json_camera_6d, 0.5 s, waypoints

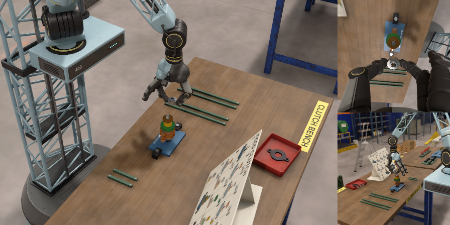R 14 -50 1719, -3 76 65, -92 -28 29, 27, tips 0 -27 175, 30 97 176, 0 23 177, -30 95 176. Base. Camera 1256, 1 -76 -65
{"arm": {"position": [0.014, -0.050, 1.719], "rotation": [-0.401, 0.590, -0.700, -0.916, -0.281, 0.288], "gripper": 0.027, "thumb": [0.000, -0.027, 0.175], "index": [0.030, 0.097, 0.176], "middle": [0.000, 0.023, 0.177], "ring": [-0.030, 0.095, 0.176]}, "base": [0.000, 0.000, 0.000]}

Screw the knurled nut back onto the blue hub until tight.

{"arm": {"position": [-0.004, -0.011, 1.699], "rotation": [-0.403, 0.585, -0.704, -0.915, -0.282, 0.289], "gripper": 0.012, "thumb": [0.000, -0.014, 0.171], "index": [0.030, 0.095, 0.176], "middle": [0.000, 0.002, 0.170], "ring": [-0.030, 0.094, 0.177]}, "base": [0.000, 0.000, 0.000]}
